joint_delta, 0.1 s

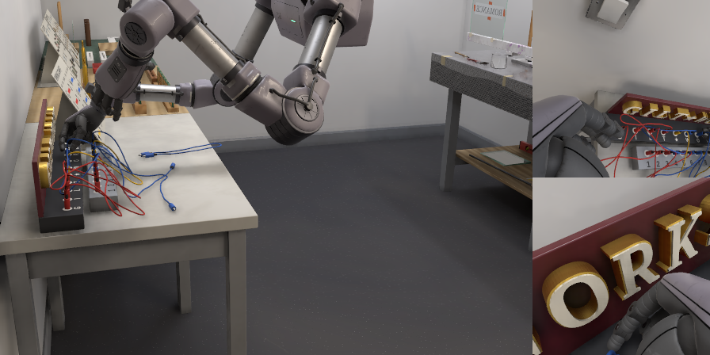R joints 19 7 77 10 -53 63, 640 -299 79, 37 57 -73, 66 -72 -23, 7, tips 11 31 124, 22 61 126, 5 45 63, -12 43 56, -28 40 51. L joints 29 38 112 84 -100 69, 498 250 369, -33 -83 -46, -84 2 55, 96, tips 15 12 123, 26 -105 124, 5 -106 125, -16 -106 122, -40 -102 103. Torso joints 586. Base. Camera 580 1626 648, -25 -91 -34, -96 26 0

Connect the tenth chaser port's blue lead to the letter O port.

R501501499502500499499t502501501i500501500m500498507r500498506l500499504 Lm500500500 B500500500
